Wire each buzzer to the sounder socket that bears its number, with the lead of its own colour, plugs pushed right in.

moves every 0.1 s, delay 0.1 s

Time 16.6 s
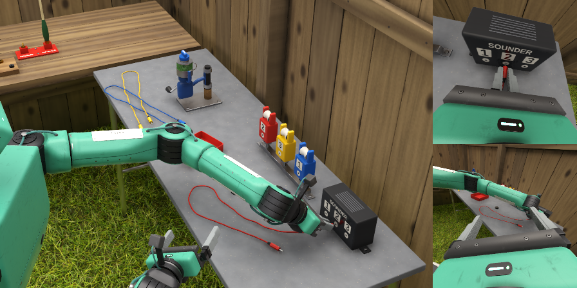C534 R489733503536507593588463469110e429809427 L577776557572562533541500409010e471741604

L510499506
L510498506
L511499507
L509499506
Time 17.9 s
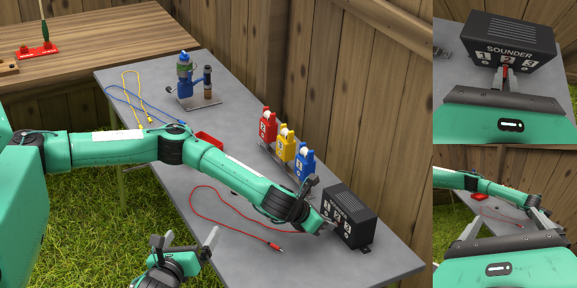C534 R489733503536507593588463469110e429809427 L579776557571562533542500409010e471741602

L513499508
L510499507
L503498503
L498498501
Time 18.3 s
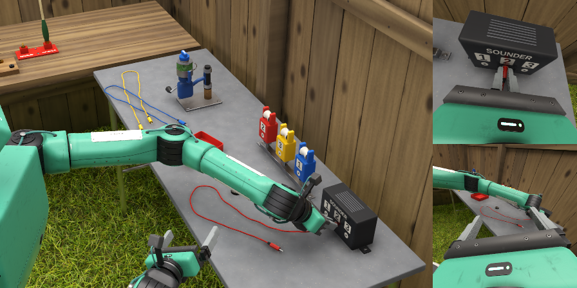C534 R489733503536507593588463469110e429809427 L580776558570563533542501409010e471741601

L497498501
hold
L498498501
hold
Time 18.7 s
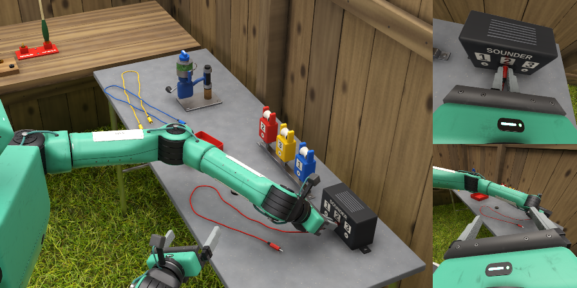C534 R490733503536507593588463469110e429809427 L580777558572562533541500409010e471741603

hold
L498498501500499500530
hold
hold
hold
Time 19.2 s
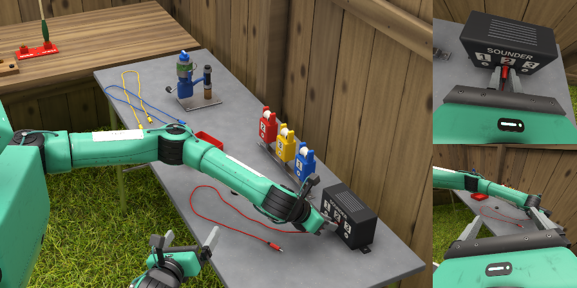C534 R489733503536507593588463469110e429809427 L580776558571562533542500409031e471741602

L498498499
L491492496
L482483492
L474470488500502500500
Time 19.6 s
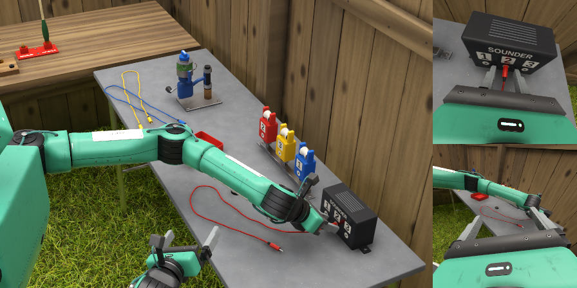C534 R490733503536507593588463469110e429809427 L578775557571562533542500409040e471741603

L468462487500504500500e496481516
L463462499500506500500
L461469515500507500500
L463481532500508501500
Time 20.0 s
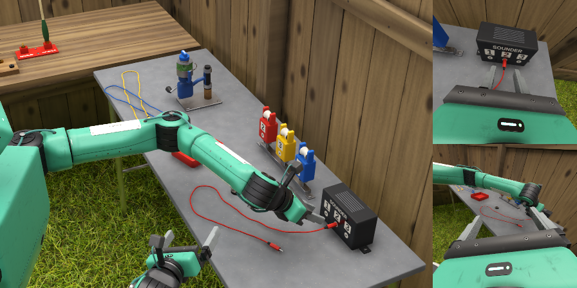C534 R489733503536507593588463469110e430809427 L564761555574561529536500407040e467733616

L465491541500507501500
L467497546500507501500
L468498547500506500500
L468499548500506500500e460501551
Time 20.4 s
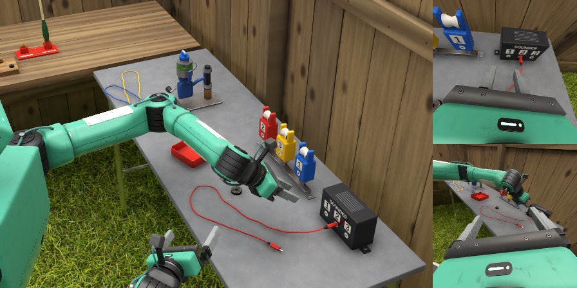C534 R489733503536507593588463469110e430809427 L550757572576562521526500403040e454733639

L468500548500506501500e457499547
L468499548500506501500e454501545
L468499547500506500500e451501540
L468498546501506500500
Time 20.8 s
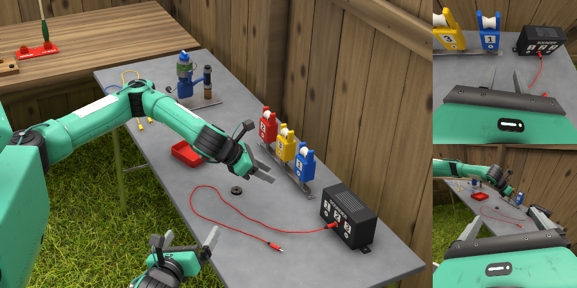C534 R489733504536507593588463469110e429809427 L538757589577562515519500402040e440733654

L468499546501507500500
L469499546500507500500
L469498546500506500500
L468498546500506501500
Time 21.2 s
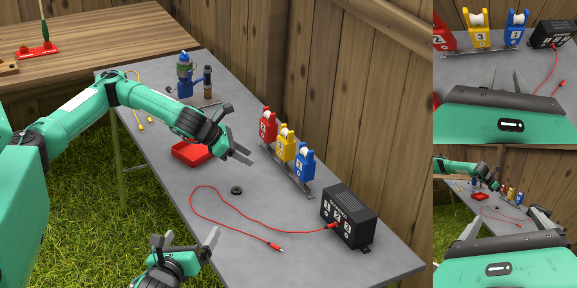C534 R489733504536507593588463469110e429809427 L525757609578562507509501400040e416734670

L468499546500506501500
L468498546500506500500
L469498546501506500500
L468498546501506500500
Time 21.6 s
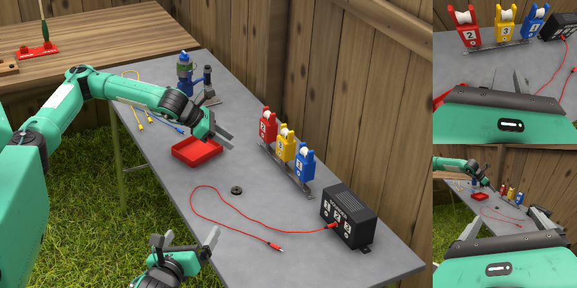C534 R489733504536507593588463469110e429809427 L512757629578563500500500400040e391733677

L468499546500506500500
L468499547500506500500e451500500
L469498546500506500500e456502497
L469498546500506501500e461503495
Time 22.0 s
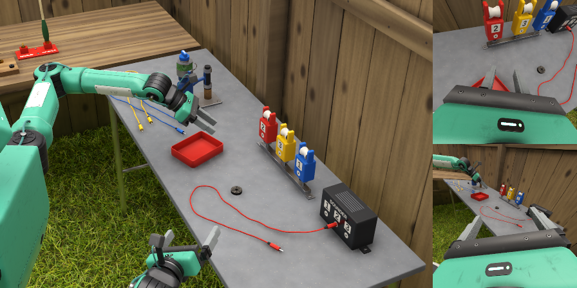C534 R489733504536507593588463469110e429809427 L497757651577563493490500400040e363733678

L468499546501507501500
L468499546501507500500
L468498546501506500500
L468498546500506500500e479508494
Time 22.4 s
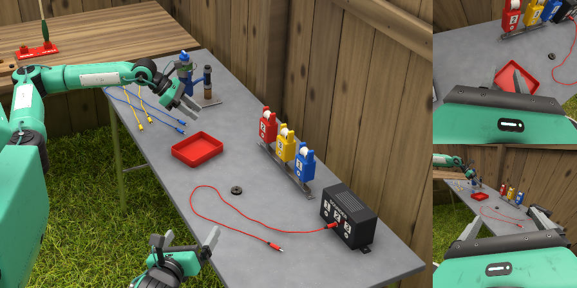C534 R489733504536507593588463469110e429809427 L485757668576564486482500402040e351733676

L468499546500506500500e484510495
L468502546501507501500e488510496
L469507545501507501500e492508497
L475520538501508500500e498508499
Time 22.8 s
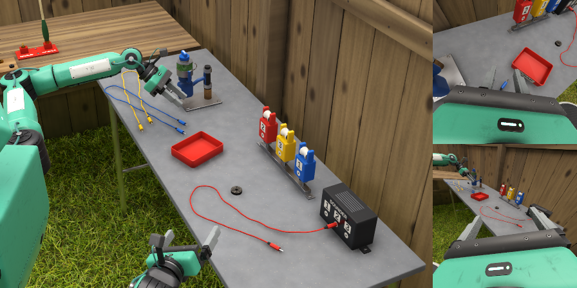C534 R489733504536507593588463469110e429809427 L472758688574564479473500404040e343737674

L482532530501508500500e504508501
L492534517500506501500
L498527506500504501500
L500515500
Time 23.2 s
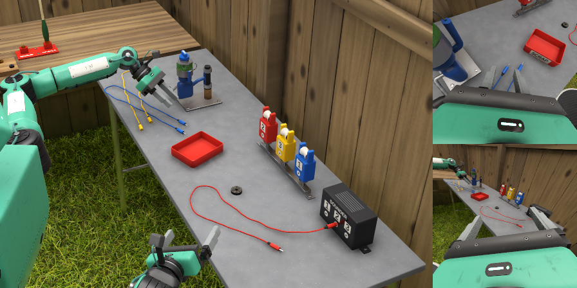C534 R489733504536507593588463469110e429808427 L464769701571564471463500407040e343740673

L500505499501501500500
hold
hold
hold
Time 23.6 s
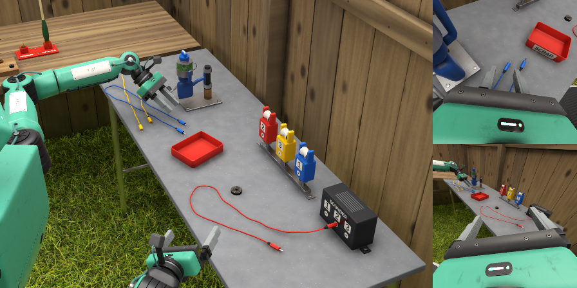C534 R489733504536507593588463469110e429809427 L465774701570565470461500408040e344740674

hold
hold
L500498498
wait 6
L505505495500501500489
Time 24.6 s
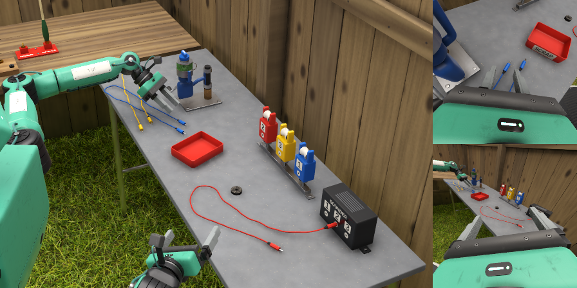C534 R489733504536507593588463469110e429809427 L465774701570565470461500408040e344740674

L511512491
L515518489500501500500
L514520489500501500500
L510517492
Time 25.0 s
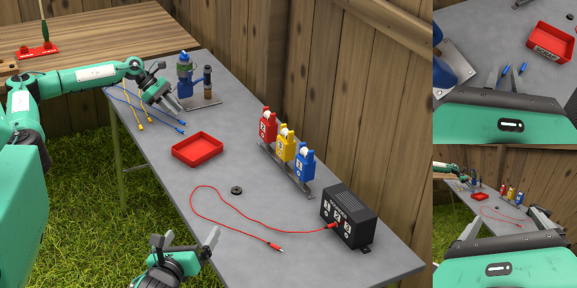C534 R489733504536507593588463469110e429809427 L469778698570565469459500409029e347740675

L505513496
L502507498
hold
hold
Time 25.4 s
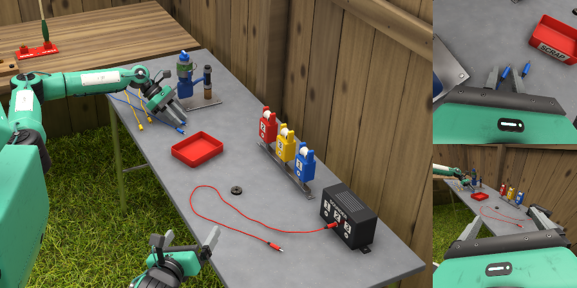C534 R489733504536507593588463469110e429809427 L472785696569565469459500409029e349740675

hold
hold
L499499499
hold
hold
L499499499500501500471
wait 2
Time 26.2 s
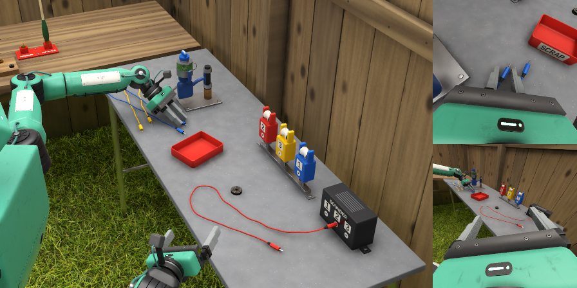C534 R489733504536507593588463469110e429809427 L472785696569565468458500409015e350740675

hold
L500494499
L501483498500499499500e500503500
L505469495500497499500
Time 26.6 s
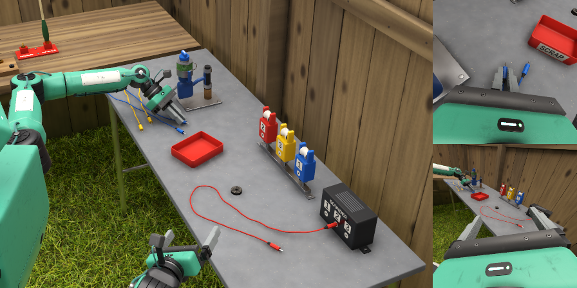C534 R489733504536507593588463469110e429809427 L472782696569565468458500409010e349740675

L511457491500494500500
L520455483500491500500
L528462477500490500500
L535472472500490500500
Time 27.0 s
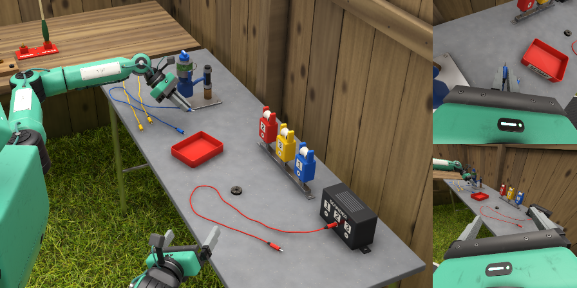C534 R489733504536507593588463469110e429809427 L481766690572565477469500405010e352737676

L539483469500490500500e526494505
L540492466500490499500e530496505
L540496463500490499500e532496504
L537498461499490500500e534496503
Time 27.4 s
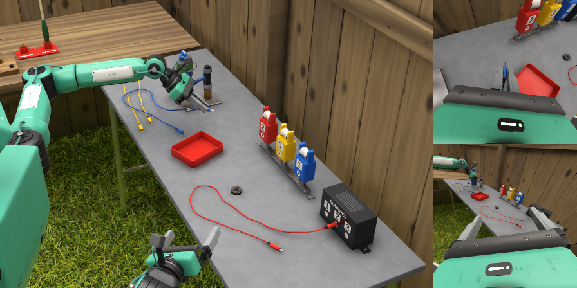C534 R490733504536507593588463469110e429809427 L495762679575565486482500402010e360735678

L534499458499490500500
L531499456500490500500
L528499454500490500500
L526499454500491500500
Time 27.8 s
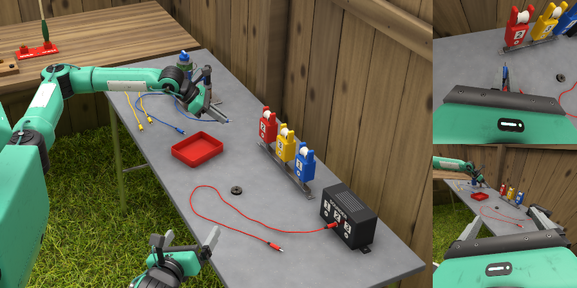C534 R489733504536507593588463469110e429809427 L510762661576565497496500400010e375733679

L524498453500491500500
L523499451499490500500
L522499451499490500500
L521499451500490500500
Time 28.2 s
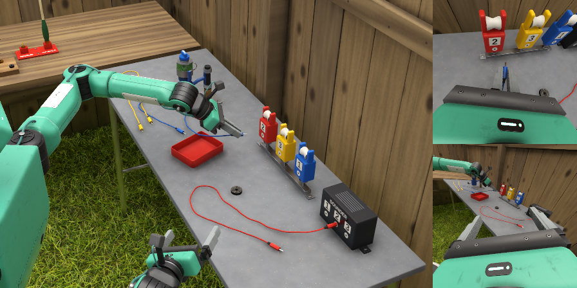C534 R489733504536507593588463469110e429809427 L521762641576565507510500400010e392733677

Re500501500 L521499451500491500500e553497484
L521499450500491500500
L520498451500491500500
L521501451500490500500
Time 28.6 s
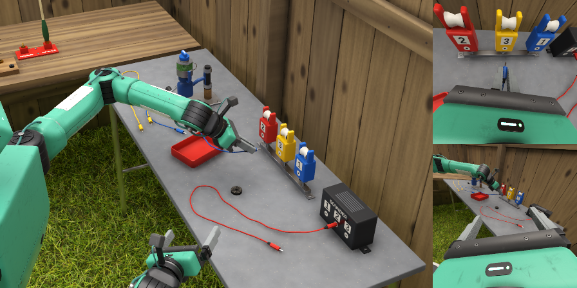C534 R489733504536507593588463469110e429809427 L530761621574565518523500403010e414732670

L522503452500490500500
L525509456500490500500e552499463
L528516463500491500500e547503463
L528517476500493500500e536506468
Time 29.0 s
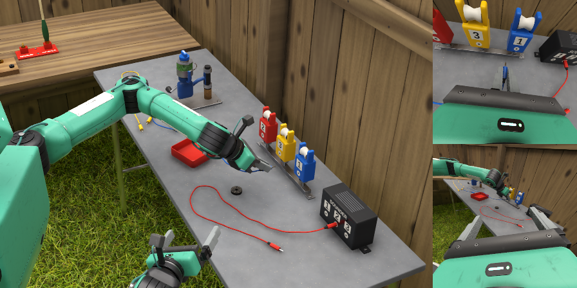C534 R489733504536507593588463469110e430809427 L542765600570565530538500408010e441733653

L525512492500496500500
L517505502
L508501503
L502499500
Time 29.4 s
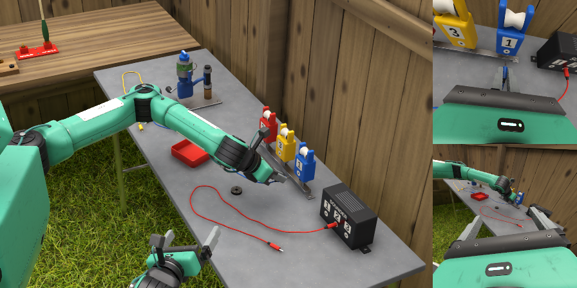C534 R489733504536507593588463469110e429809427 L550769599569565532542500409010e447734648

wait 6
L499499500
hold
hold
hold
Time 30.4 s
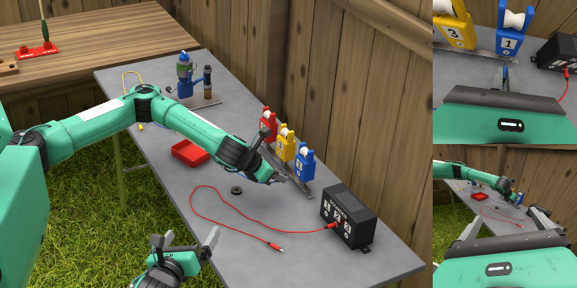C534 R489733504536507593588463469110e429809427 L550769599569565532542500409010e447734647

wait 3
L505497504500499500500
L511497508
L512497508
L509498505
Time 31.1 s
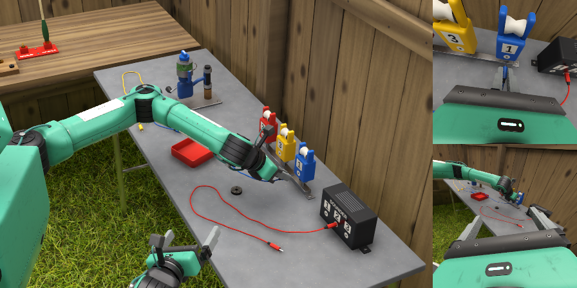C534 R489733504536507593588463469110e429809427 L553769601569565533542500409010e447734647

L507498504
L506498503
L503498502
L502499502
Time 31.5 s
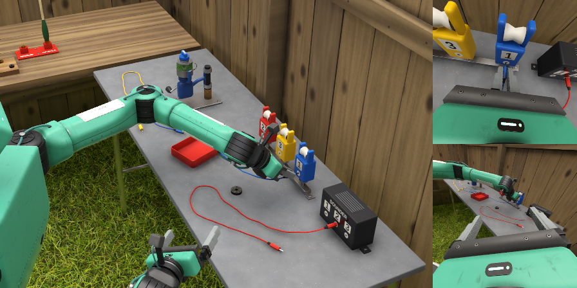C534 R489733503536507593588463469110e429809427 L557768602569565532542500409010e448734646

hold
hold
L504499503
L509499505
L512499506
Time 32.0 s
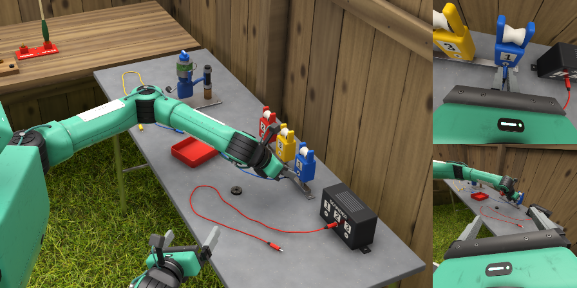C534 R489733503536507593588463469110e429809427 L557768602569565532542500409010e449735646

L512499506
L509498505
L508498505
L503498502
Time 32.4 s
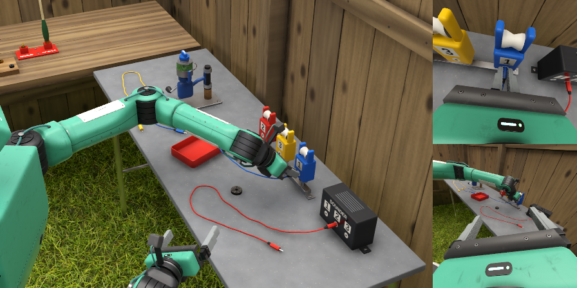C534 R489732503536507593587463469110e429809427 L559768603568566532542501409010e450735644

L498498500
L497498499
hold
hold
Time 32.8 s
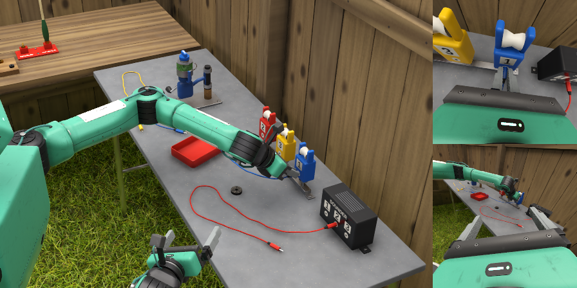C534 R490733504536507593588463469110e430809427 L559768603569565532542500409010e449735645

hold
hold
L498498499500500500532
hold
hold
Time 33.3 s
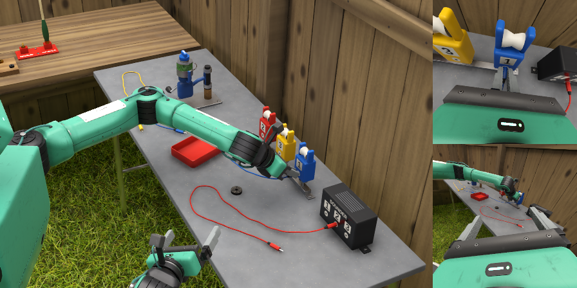C534 R490733504536507593588463469110e430809427 L559768603569565532542500409011e449735645

hold
hold
hold
L495495498
L488488494
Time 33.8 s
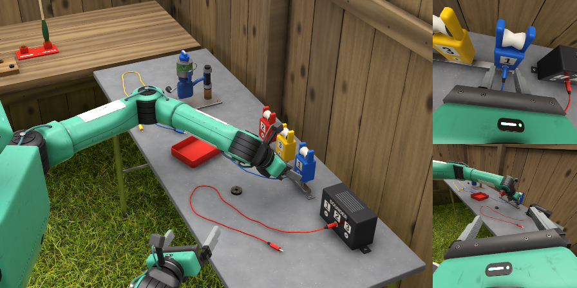C534 R489733504536507593588463469110e429809427 L559768603569565532542500409042e449735645

L477481489500503500500e492490508
L466476485500507500500
L458478493500511500500
L456484509500515500500
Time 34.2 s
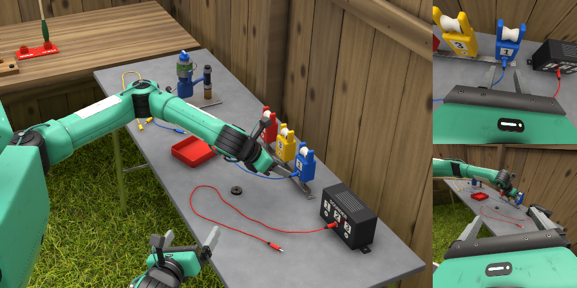C534 R489733504536507593588463469110e429809427 L548761599571565528536500407042e446731649

L457491525500516500500
L460496535500516500500
L463498538501516501500
L464499540501515501500
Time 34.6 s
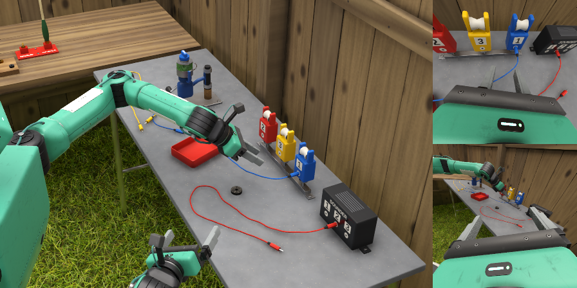C534 R489733504536507593588463469110e429809427 L531758609575565511514500401042e425732665

L465498539500515500500
L465498540500515500500
L464498540500515500500
L464499539501515500500
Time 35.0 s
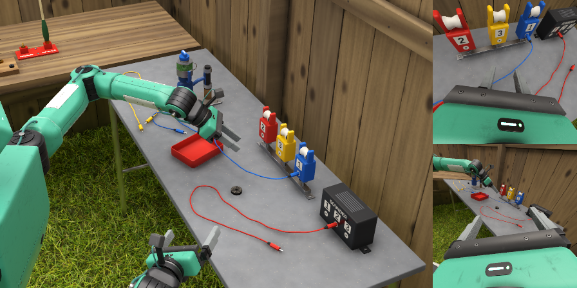C534 R489733504536507593588463469110e429809427 L514758628575566493490501401042e392733677

L464499539501515500500
L464498539501515500500
L464498539500514500500e456502501
L464499539501515501500e461504499
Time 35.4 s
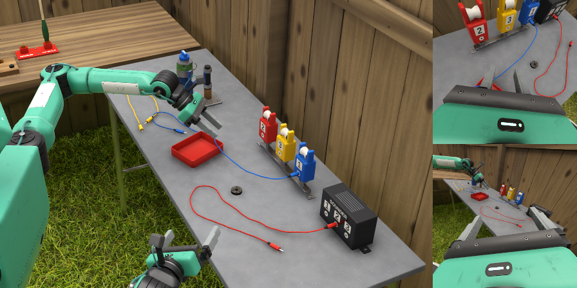C534 R489733504536507593588463469110e429809427 L501758643572566479471501404042e375733679

L464499539501515501500e467505496
L464499539501515500500e472506496
L463499539500515500500e478506496
L463499539501515500500e484506497
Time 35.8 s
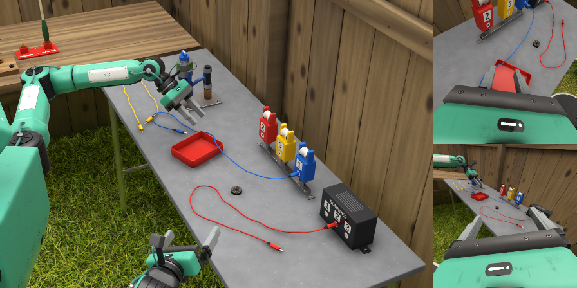C534 R489733504536507593588463469110e430809427 L486758660566566464452501413042e359735678

L463499539501515500500e487506497
L463500539501515501500
L463499540501515501500
L463500539501515501500
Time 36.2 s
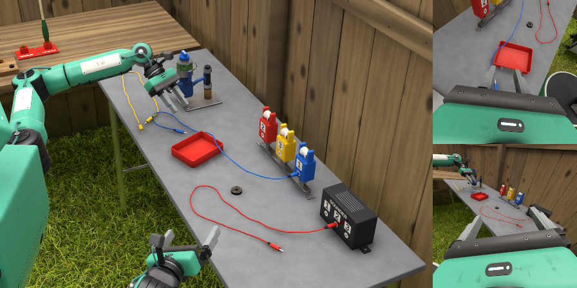C534 R489733504536507593588463469110e429809427 L469758679555567450432501427042e352738676

L463499539501515500500
L463499540501515500500
L463502539501516501500
L464508538501517501500e521499504
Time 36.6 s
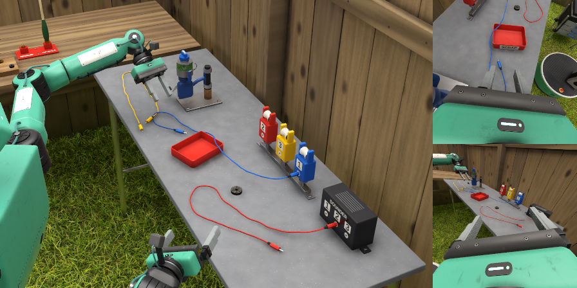C534 R489733504536507593588463469110e429809427 L453758696543567439417501444042e355737677

L467517532501518501500
L474528523502518501500
L483533512502516502500
L491530503501512502500
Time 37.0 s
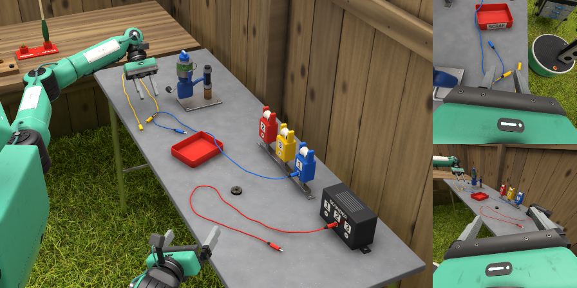C534 R489733504536507593588463469110e429809427 L442767706528567431407501463042e361737678

L496520498501508501500
L498510498
hold
hold
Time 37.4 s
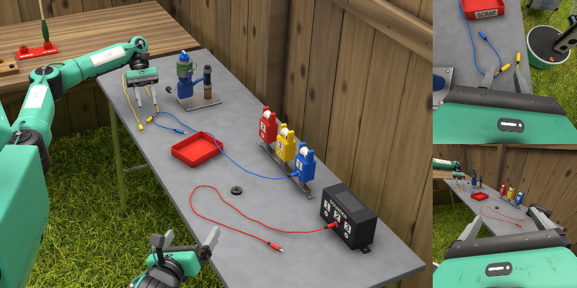C534 R489733504536507593588463469110e429809427 L441774706520568429404500473042e365736678

hold
hold
hold
L500499499
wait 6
L500503492500501500503
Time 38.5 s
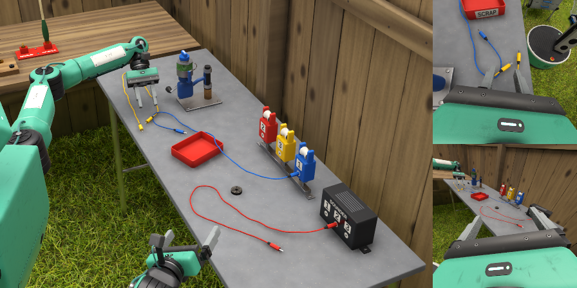C534 R489733504536507593588463469110e429809427 L441775706520568430404500472042e365736678

L500508485500503500500
L500513480500504500500
L501515481500503500500
L500515486500502500500
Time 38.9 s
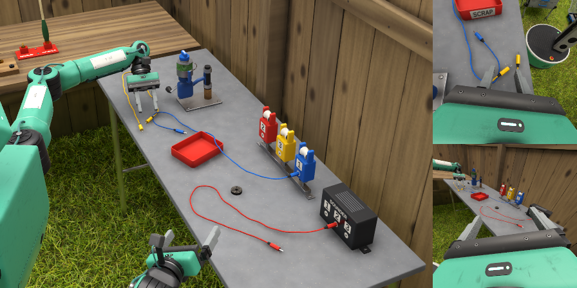C534 R489733504536507593588463469110e429809427 L442778702518568429403500476045e363736678

L500512492
L500507497
hold
hold
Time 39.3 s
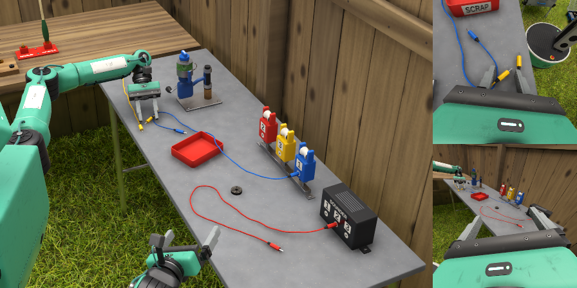C534 R489733504536507593588463469110e429809427 L442784698516568429403500478045e362736678

L499498499
hold
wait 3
L499499499500500500460
L499499499500500500460
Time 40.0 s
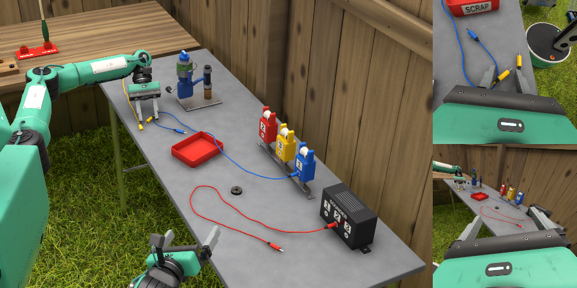C534 R489733504536507593588463469110e429809427 L442784698516568429403500478043e362736678

L499498499500500500467
hold
hold
hold
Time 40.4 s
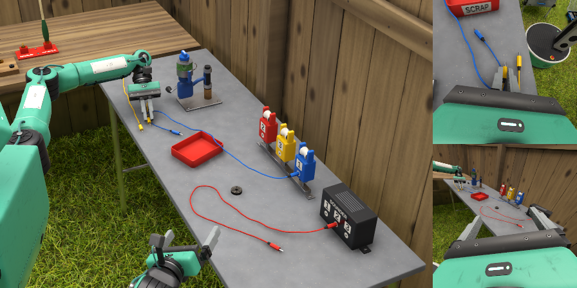C534 R489733504536507593588463469110e429809427 L442784698516568428403500478010e362736678

hold
hold
L501487498500499500500
L504474497500496500500e496503499
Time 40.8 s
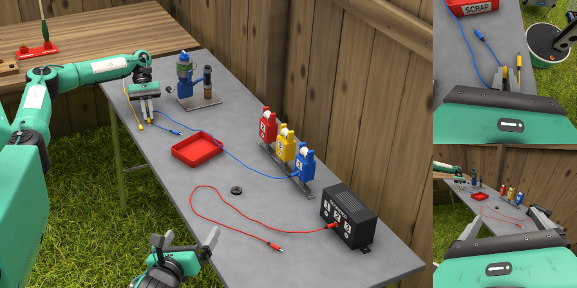C534 R489733504536507593588463469110e429809427 L442782698517568428403500477010e361736678

L512462494500490500500e492504498
L517459492500485500500e490503498
L513471494500489499500
L505488497
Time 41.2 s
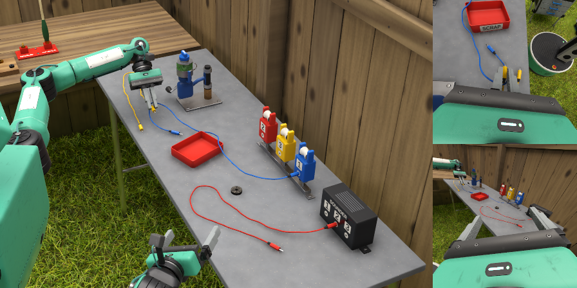C534 R489733504536507593588463469110e429809427 L447769695527568432407500463010e359737677

hold
hold
L499499499500500500500
hold
